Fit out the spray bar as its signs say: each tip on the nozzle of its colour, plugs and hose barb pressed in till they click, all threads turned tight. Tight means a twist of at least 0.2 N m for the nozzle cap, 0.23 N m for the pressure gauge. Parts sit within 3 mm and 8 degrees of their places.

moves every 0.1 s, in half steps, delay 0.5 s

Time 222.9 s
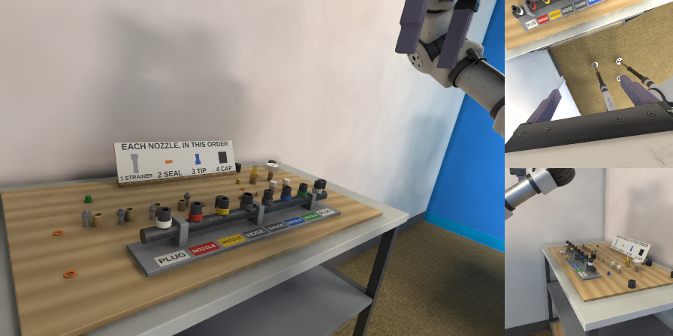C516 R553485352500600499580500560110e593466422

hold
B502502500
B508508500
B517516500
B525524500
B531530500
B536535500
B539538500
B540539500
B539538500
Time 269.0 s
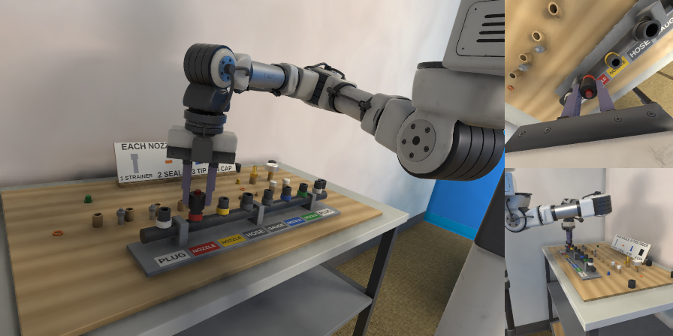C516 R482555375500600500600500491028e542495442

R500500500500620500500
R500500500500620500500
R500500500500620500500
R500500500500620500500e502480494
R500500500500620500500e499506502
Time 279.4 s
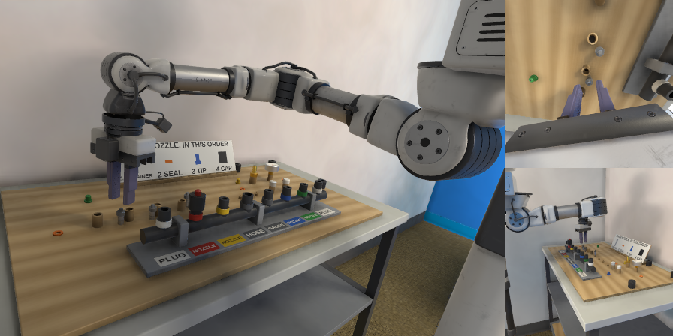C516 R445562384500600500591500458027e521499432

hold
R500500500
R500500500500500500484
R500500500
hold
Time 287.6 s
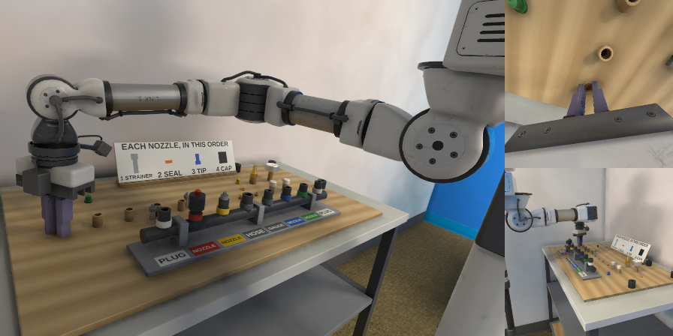C516 R425575368500600500597500474015e502508414

R596440524501498498500
R605444524501496498500
R609448525501496498500
R612454527501496498500
R614458527e592482551
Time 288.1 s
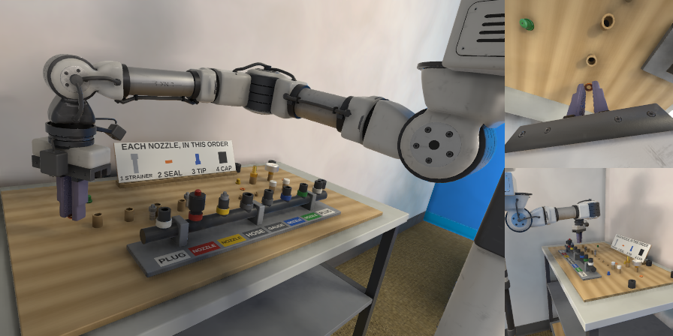C516 R435563371499600500597501476014e510501423

R614462527499496497500
R616468528
R612478527
R600488524501498498500
R575496518
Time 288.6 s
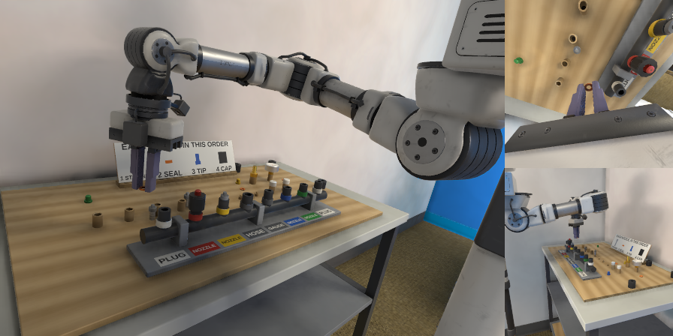C516 R464550378499600500598501479014e532492438

R547502511
R522504505
R506502500
hold
hold
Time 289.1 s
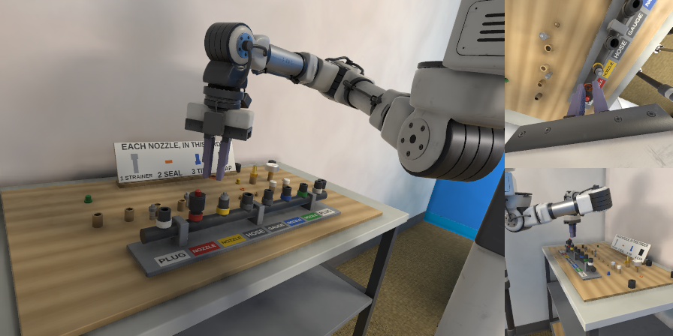C516 R490544385499600500598501481014e557491446

R500514500
R500530500
R500532500
R500524500
R500520500
R500516500
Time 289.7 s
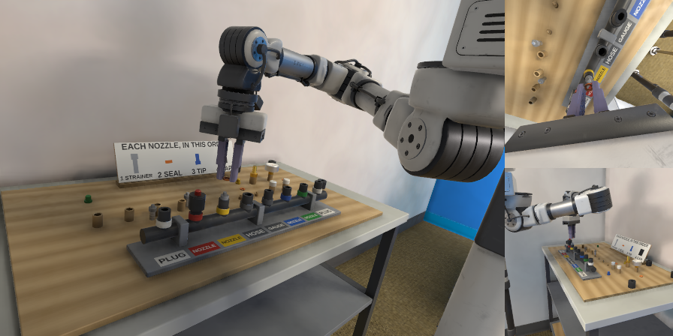C516 R493545385500600500598500481014e559492446

R500508500
hold
hold
R500502500500500500510
hold
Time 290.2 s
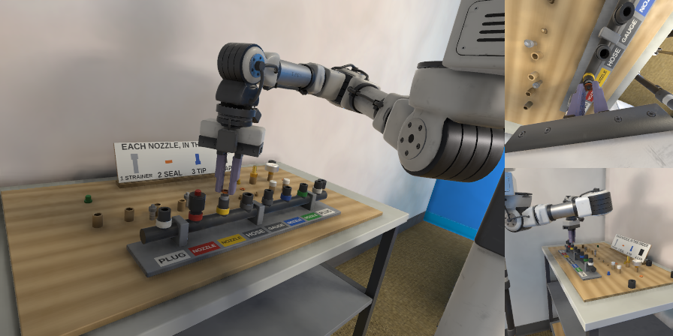C516 R493552385500600500598500481014e559495447

hold
hold
R499490502500498500500
R500476504
R503476525500498500500
R505486561500496500500
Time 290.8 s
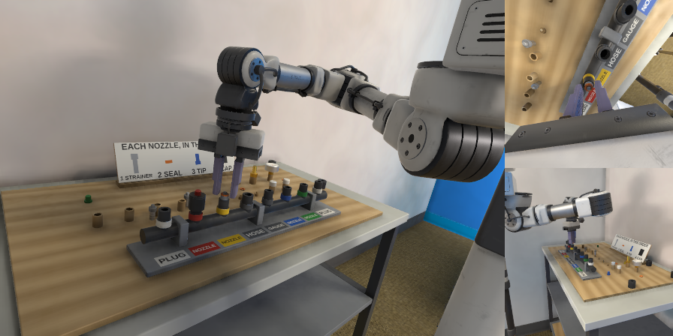C516 R493553385500600500598500481025e559495447

R507502594500492500503
R507516615500490500500
R507526624500490500500
R509530625500488500500
R509532625500488500500
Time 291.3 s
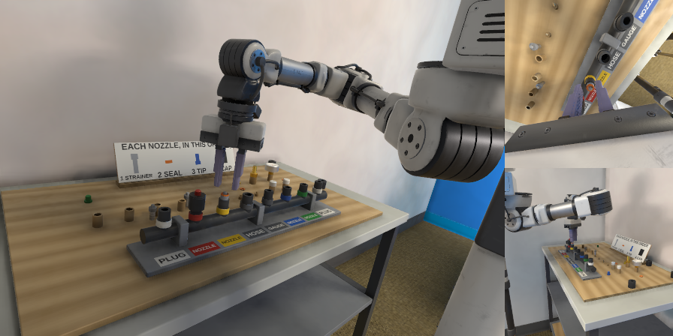C516 R494549389500600500598500483025e561494447

R509534625502488501500
R509534625503488499500
R509534625502488501500
R506532622502490501500
R507528615502490501500
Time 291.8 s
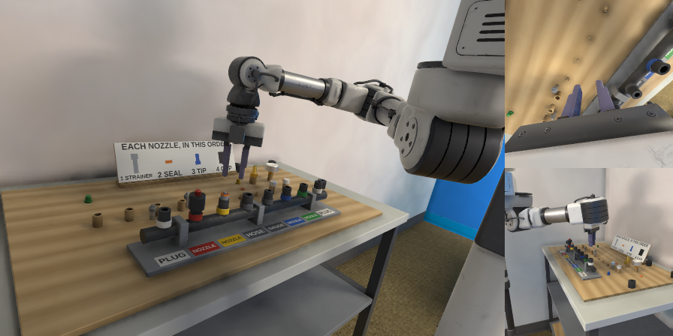C516 R496555424500600499600500493028e583502448

R506522596502492501500e497520501
R503514566502494501500e493514501
R500506537
hold
hold
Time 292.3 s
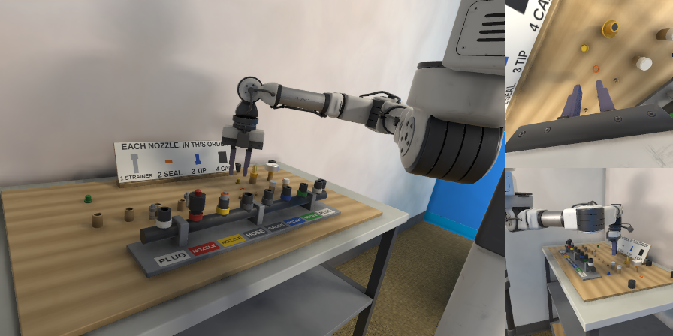C516 R499564457500600500600500504028e589507448

hold
hold
R500516500
R500530500
R500534500
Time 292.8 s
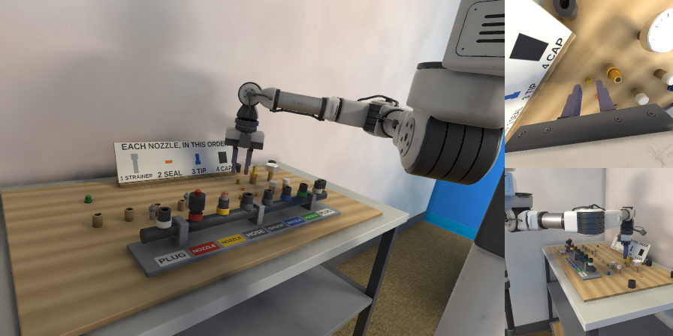C516 R500566466500600500600500506028e588509448

R498526499
R500516500
hold
hold
R500498500500500500481
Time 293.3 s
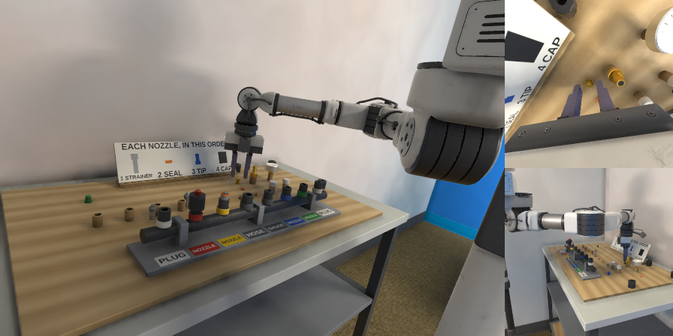C516 R500571466500600500600500506028e588512448

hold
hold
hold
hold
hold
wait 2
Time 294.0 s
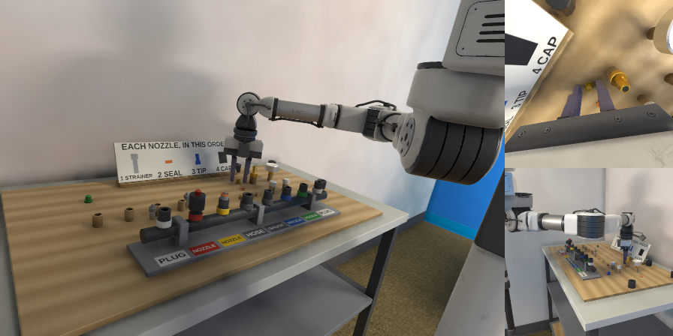C516 R500573466500600500600500506028e588513448

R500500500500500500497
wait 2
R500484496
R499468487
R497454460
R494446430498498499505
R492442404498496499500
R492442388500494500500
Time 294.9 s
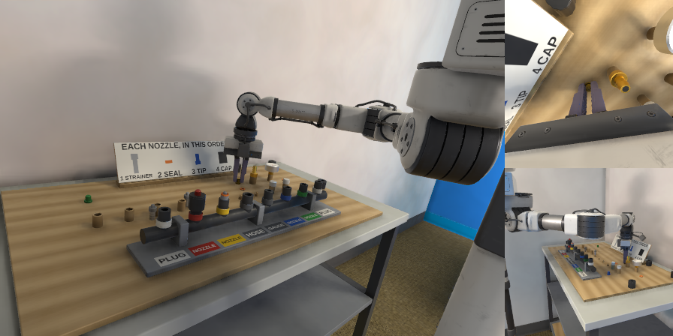C516 R500572466500600500600500506010e588512448

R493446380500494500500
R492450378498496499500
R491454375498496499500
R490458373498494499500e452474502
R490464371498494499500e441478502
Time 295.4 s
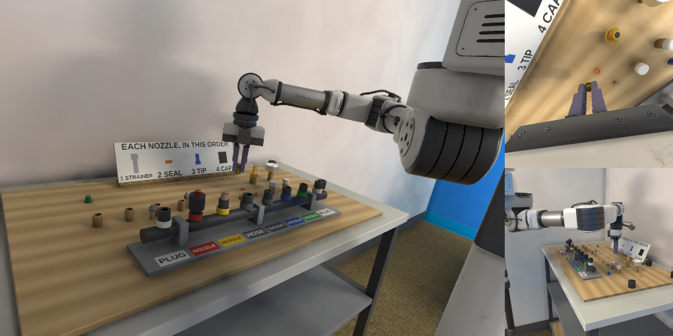C516 R498558446499600501600501509010e588504448

R490470371498496499500
R491478375498496499500
R491488384498496499500
R493496413
R495500444
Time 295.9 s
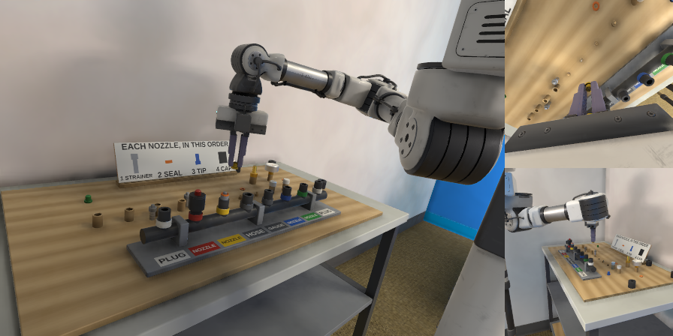C516 R495545412500600500599500514010e578496448

R498502473
hold
hold
hold
R497514501
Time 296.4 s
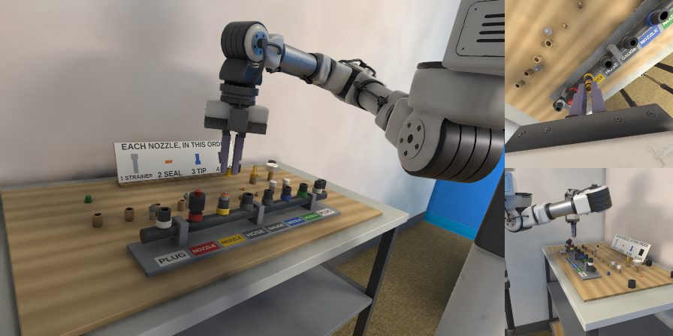C516 R494542386500600500599500516010e561490446

R497528501
R500532500
R500528500
R500520500
R500514500
R500508500
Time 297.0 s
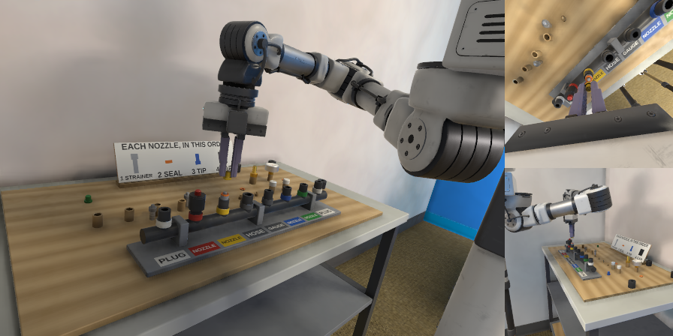C516 R493544385500600500599500516010e560492446

hold
hold
R500502500500498500513
hold
hold
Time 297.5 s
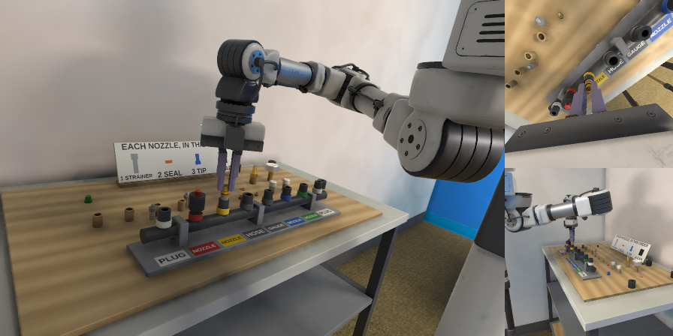C516 R493550385500600500599500516010e559494447

hold
hold
hold
R499492502
R499478502
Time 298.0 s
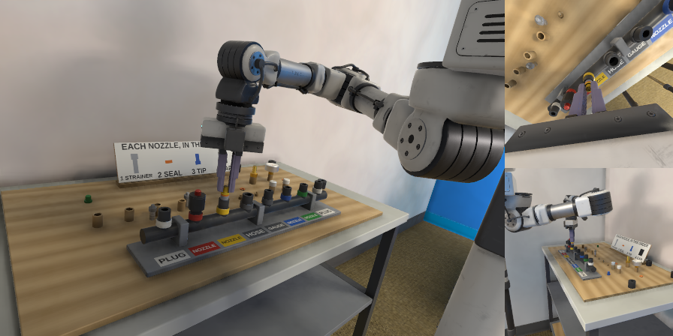C516 R493550385500600500599500517020e559494447

R505472519
R514476551
R521488585500498500517
R528498605
R530504616500496500500
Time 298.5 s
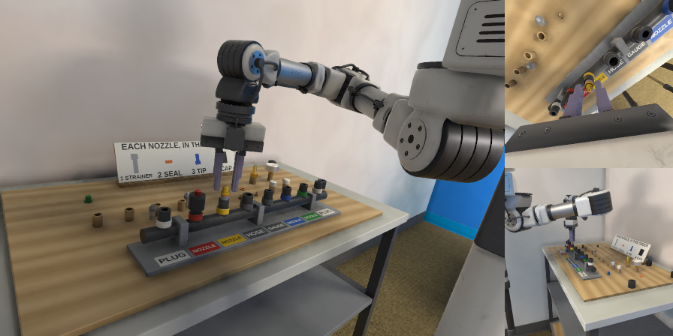C516 R493549385500600500599500517023e560493447

R531508619
R531512619503496499500
R531514619503496499500
R531516619500496500500
R531516619500496500500
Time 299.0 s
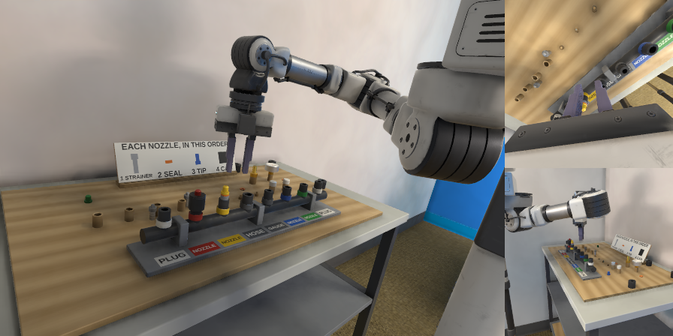C516 R499546408500600499598500519033e580497448

R529516618502496501500
R529518618502496501500
R529518618503496499500
R529518618503496499500
R529518618502496501500
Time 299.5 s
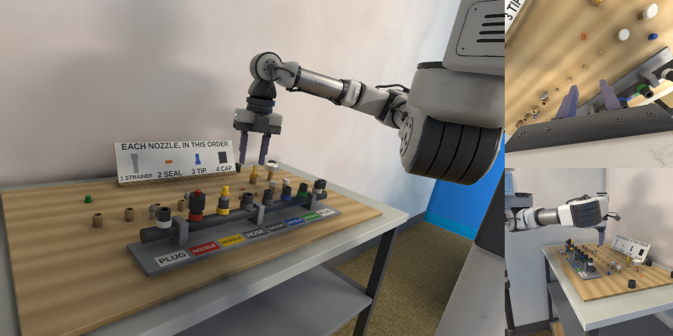C516 R508550440500600499598500522040e597503446

R529518620502496501500
R529520618500496500500
R527522617500496500500
R527522619502496501500
R527520619503496499500
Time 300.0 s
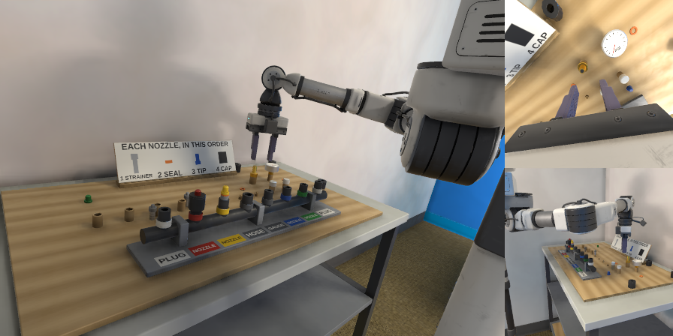C516 R516555472500600500597500526040e602506445

R526520615503496499500
R523520607
R518516587504498502500
R510510560
R503506534502498501500
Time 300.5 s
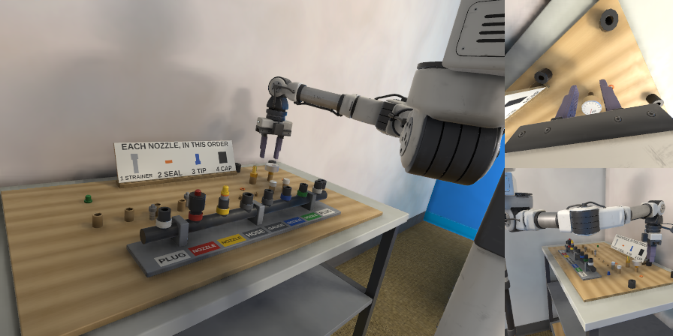C516 R525561504500600499596500529040e594508447

hold
R497500503
hold
hold
hold
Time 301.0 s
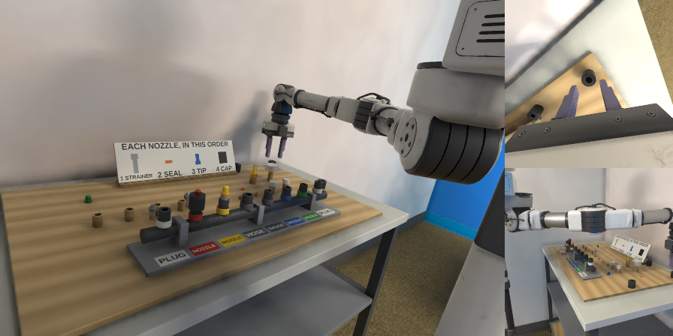C516 R530565524500600499595501531040e580509449

R500508500
R500520500
R498532499
R498536499
R500530500
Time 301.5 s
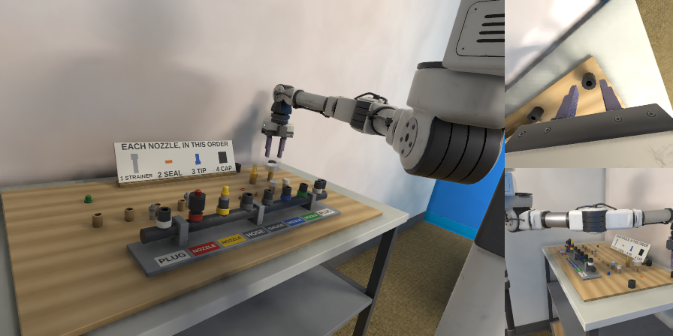C516 R530565524500600500595500532040e580509449

R500520500
hold
hold
R500500500500500500481
hold
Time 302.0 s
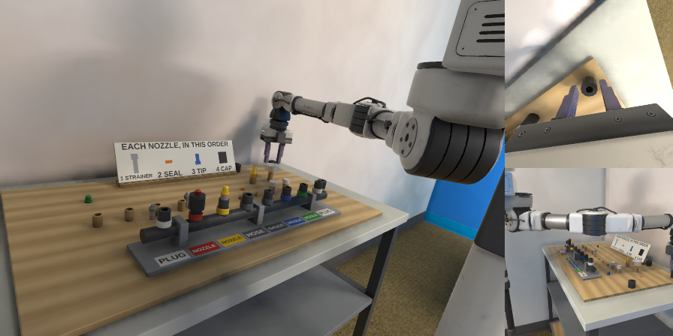C516 R530572524500600500595500532040e580512449

hold
hold
hold
hold
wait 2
R500486496
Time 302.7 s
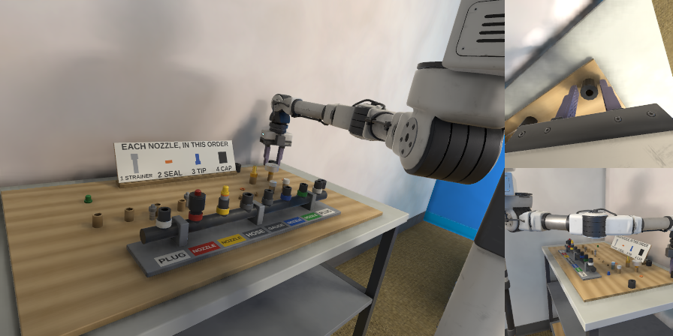C516 R530573524500600500595500532030e580513449

R498472488500496500500
R491462464500482500500
R484460435500470500500
R477458408500462500500
R473456392498458499500e557492489
R470458384498458499500e548488487
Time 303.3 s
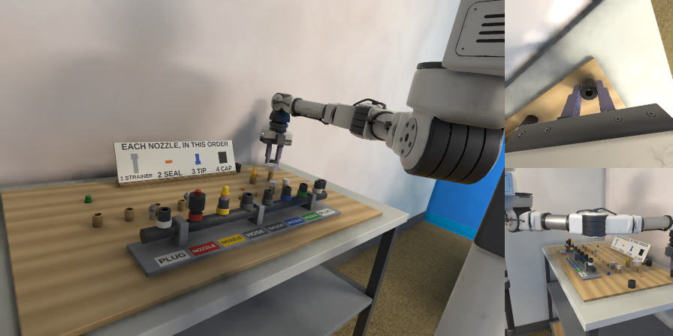C516 R530570523500600500595500533028e582512449

R470462384498458499500e539486488
R471464382498460499500e527484492
R469464381498460499500e520486493
R469466381498460499500e508488497
R469470381498460499500
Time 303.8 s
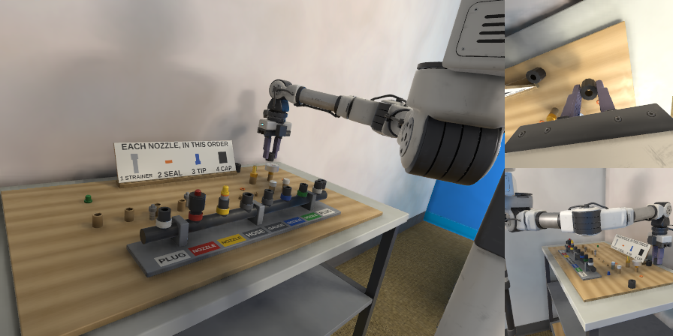C516 R523559499500600501578500562028e596508446

R470472379498460499500
R470472379498460499500
R469474381498460499500
R468476379498458499500
R466480378500456500500
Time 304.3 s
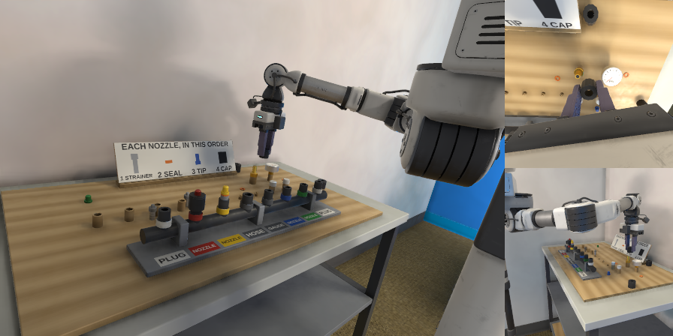C516 R515550467500600501550499586028e601504445

R468482379499456502500
R468486379497456501500
R468488379498456499500
R466492378498454499500
R468496379498454499500
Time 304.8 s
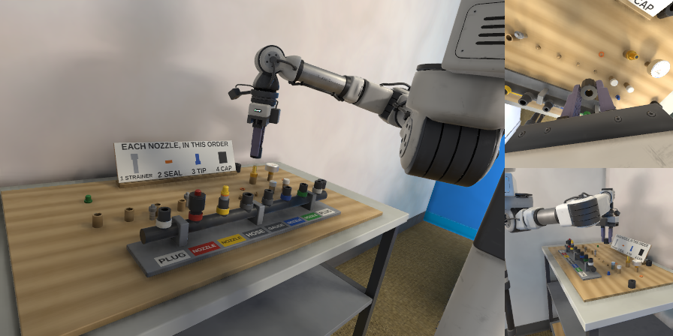C516 R507543435500600501514499599028e594500446

R471500386498456499500
R475506399500462500500
R480508427499472502500
R487506453497482501500
R494502478
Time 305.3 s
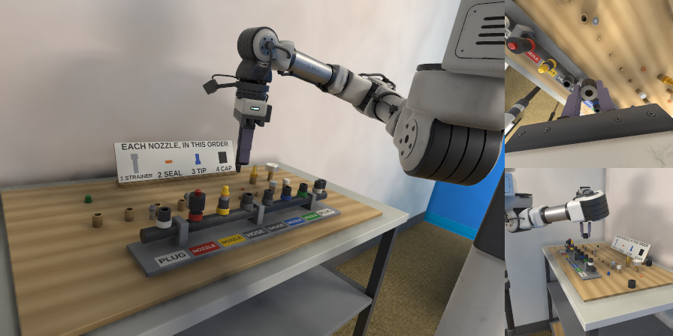C516 R499540406500600500476500597028e579497448

R498500495500498500500
hold
hold
R500512500500496500500
R500526500500492500500
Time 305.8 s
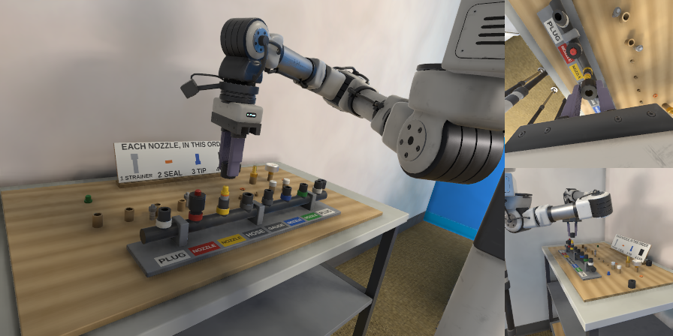C516 R493542385500600500451500587028e558496447

R500538500500486500500
R500542500500482500500
R500536500500488500500
R500526500
R500520500
R500514500
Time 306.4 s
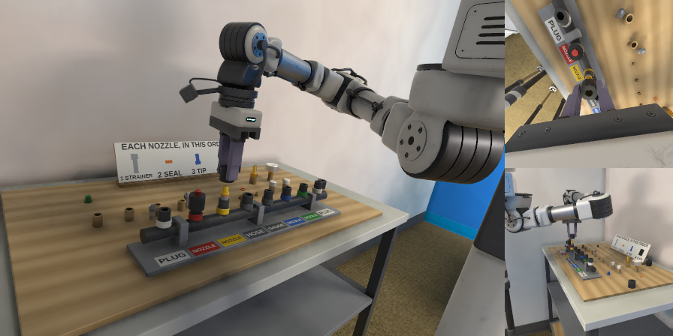C516 R493545385500600500447500585028e558499447

R500510500
hold
hold
R499502502500548500500
R499502502500598500500
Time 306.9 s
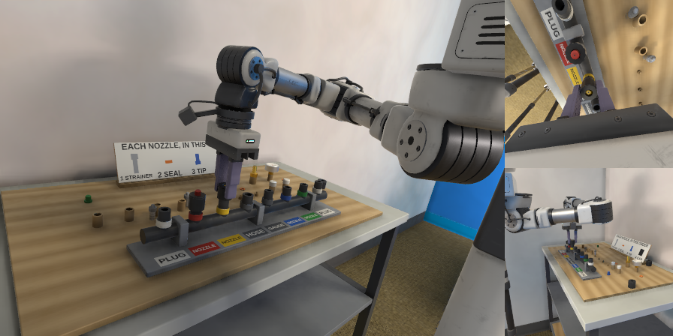C516 R493553385500600500441500581028e558503448

R499502502502620501500
R499502502500622500500
R499502502500622500500
R502502501502622501500
R500502500500622500500e503476497
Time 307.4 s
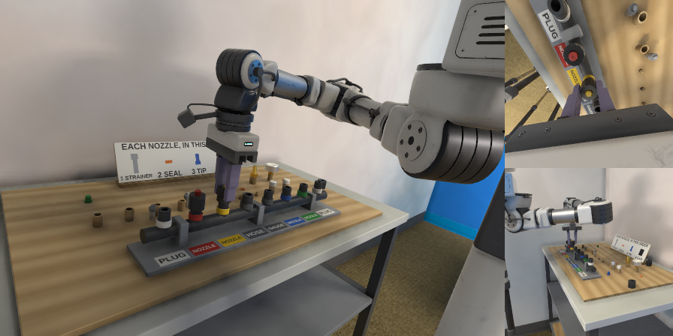C516 R493554385500600500462500593028e558501447

R500502500500620500500
R500502500502620501500
R500502500500622500500
R500502500500622500500
R500504500500620500500
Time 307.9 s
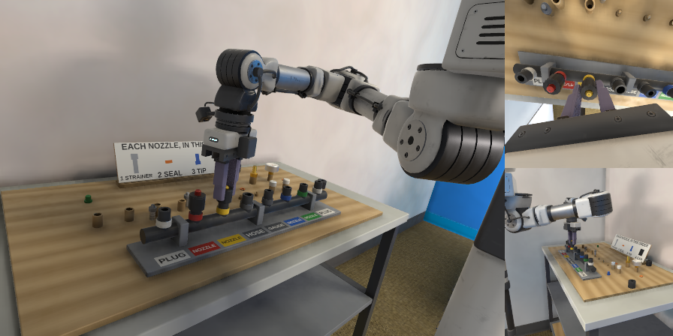C516 R493554385500600500567500574028e560493447

R500504500500620500500
R500504500500620500500e501476492
R500504500500620500500e498502499
R498504499500620500500e498498499
R498504499500622500500e498508504
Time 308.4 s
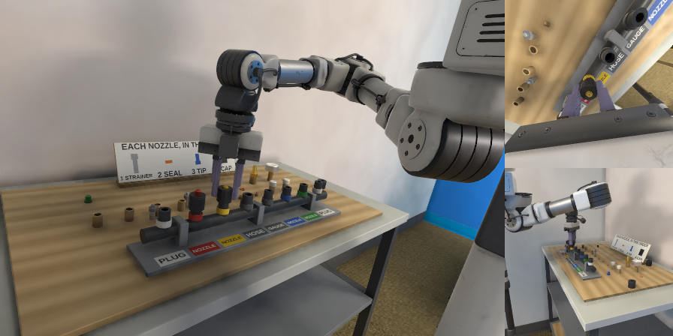C516 R493554385500600500596500472028e561484445

R498504499500622500500e498508504
R498504499500620500500e497492497
R498504499500620500500e497506501
R498504499500620500500e497504501
R499504502500620500500e499494497
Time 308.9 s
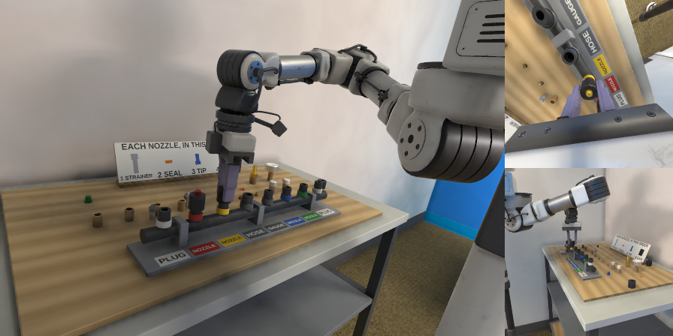C516 R494554385500600500517500401028e561482444

R499504502500620500500e499504502
R499504502500622500500e499496497
R499504502500622500500
R499504502500612500500e501470487
R499504502500570500500
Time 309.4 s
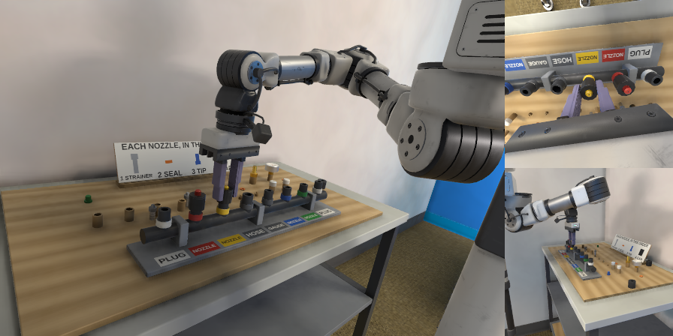C516 R493554385500600500418500442028e561481444

R499504502500526500500
hold
hold
R500502500500500500510
hold
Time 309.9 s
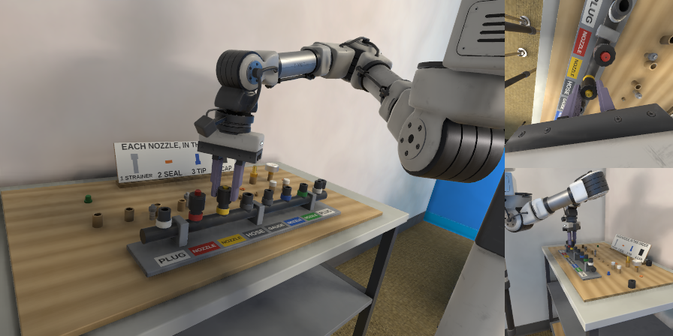C516 R493554385500600500409500542028e561477442

hold
hold
hold
hold
R500500500500490500500
R500498500500450500500
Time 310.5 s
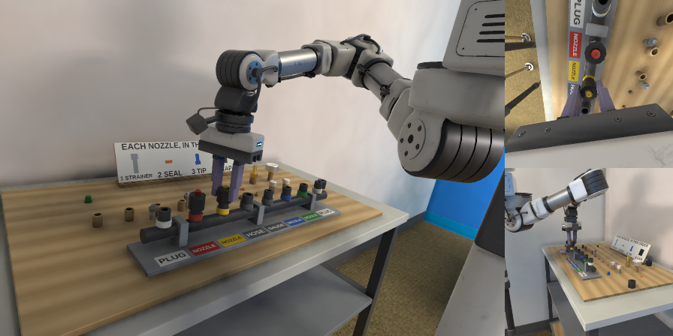C516 R493554385500600500412500548028e561476442

R499498502500406500500
R499498502500384500500
R500500500500380500500e497542514
R500500500500380500500
R500500500502380501500
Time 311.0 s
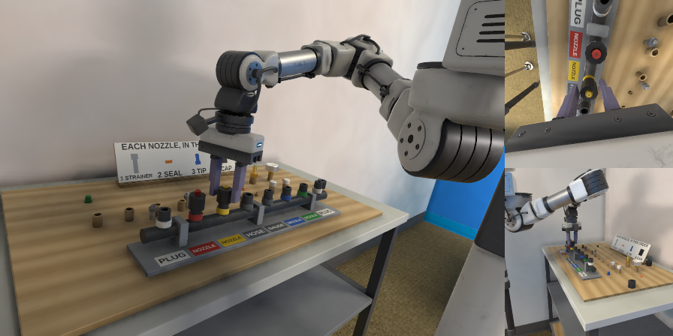C516 R493554385500600500409500541038e561478442

R500500500502380501500
R500500500500378500500
R500500500500380500500e495538507
R500500500500380500500
R500500500501380498500
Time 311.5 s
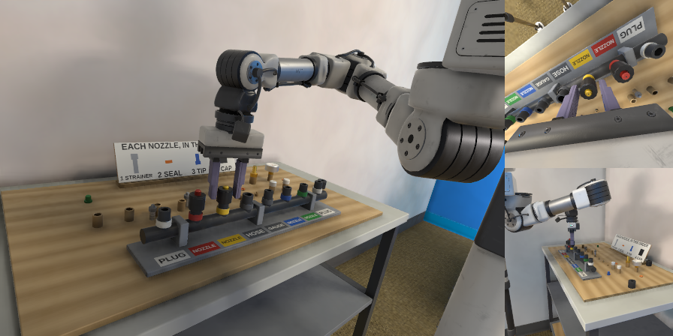C516 R493554385500600500420500440038e560488445

R500500500501380498500
R500500500500380500500
R500500500500380500500
R502500501500380500500
R500502500500380500500e497534503
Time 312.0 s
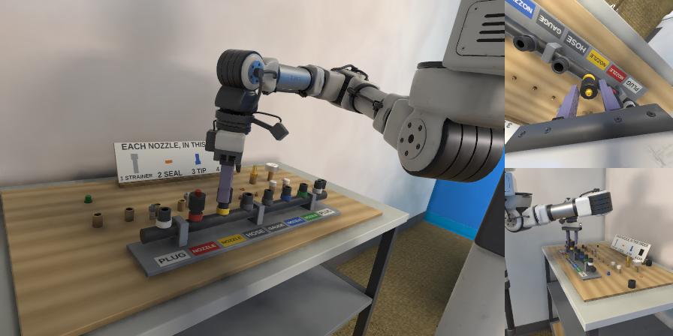C516 R493554385500600500520500402038e559496447

R500502500500380500500
R500500500501378498500
R500500500501378498500
R500500500500380500500
R500500500500380500500e504482500
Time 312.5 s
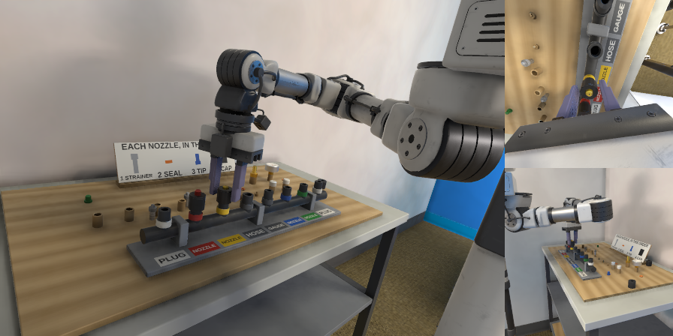C516 R493554385500600500597500475038e558504448

R500500500500380500500
R500500500500380500500
R500500500500388500483
R500500500500430500500
R500500500500474500500
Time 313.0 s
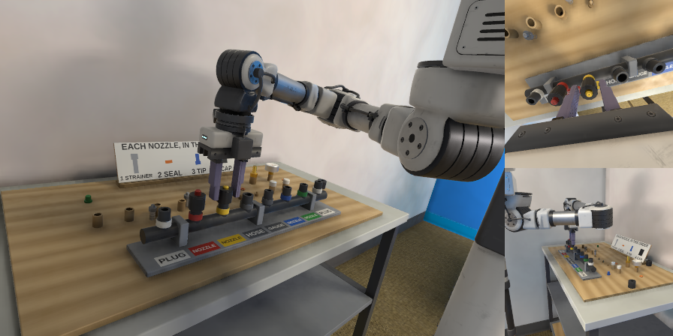C516 R493554385500600500564500576038e557506448

hold
hold
hold
R499500502500550500500
R499500502500600500500
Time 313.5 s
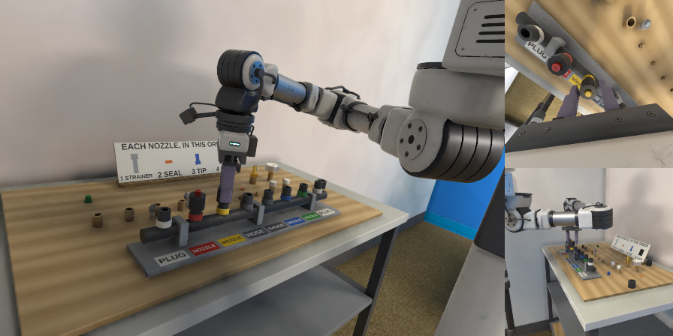C516 R493554385500600499483500599029e557508448

R499500502500620500500
R499500502500620500500
R499500502500622500500
R499500502500622500500e503482499
R499500502500622500500
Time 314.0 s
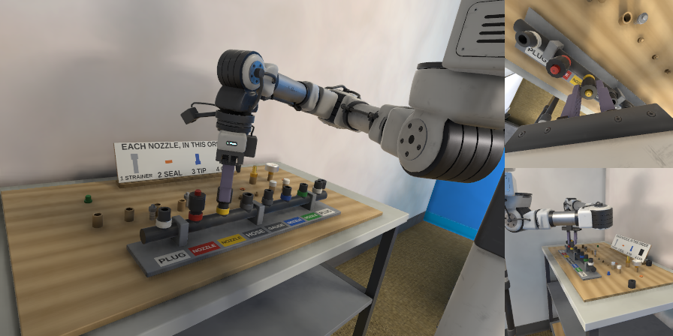C516 R493554385500600500518500598028e558506448

R499500502500622500500
R499500502500622500500
R499500502500622500500
R499500502500622500500
R499500502500622500500
